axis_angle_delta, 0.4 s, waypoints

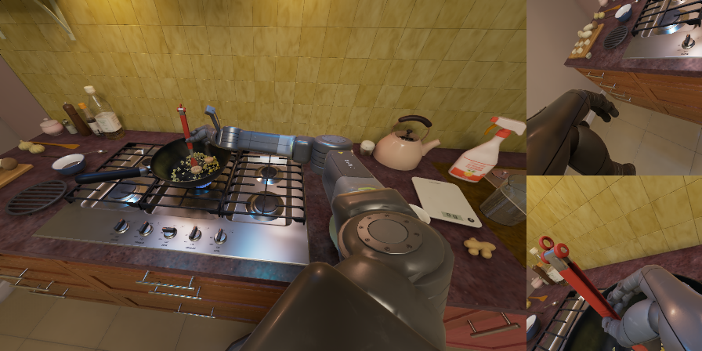R 694 -319 187, 68 63 -37, 67 -74 -5, 6, tips 15 35 124, 23 56 125, 7 56 124, -10 43 56, -22 42 51. L 384 292 223, 0 0 -100, -100 0 0, 68, tips 15 -5 125, 24 -88 125, 7 -89 126, -10 -41 66, -22 -39 59. Base. Head -46 42. Camera 51 -60 569, 52 -53 -67, -72 -70 0

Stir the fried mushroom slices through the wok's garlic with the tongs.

right position: -3.2 -0.2 0.0; rotation: 0.31 -0.50 0.81 0.4; gripper: 0.0; thumb: 0.2 1.6 -0.6; index: -0.2 -0.8 -0.3; middle: -0.1 -0.6 -0.3; ring: 0.0 0.0 0.0; little: 0.0 0.0 0.0
left position: 0.0 0.1 0.0; rotation: 0.03 0.14 -0.99 0.2; gripper: 6.9; thumb: 0.0 0.1 0.0; index: 0.0 0.0 0.0; middle: 0.0 -0.1 0.0; ring: 0.0 -0.1 0.0; little: 0.0 0.0 -0.1
base: 0.0 0.0 0.0
head: 0.7 0.1
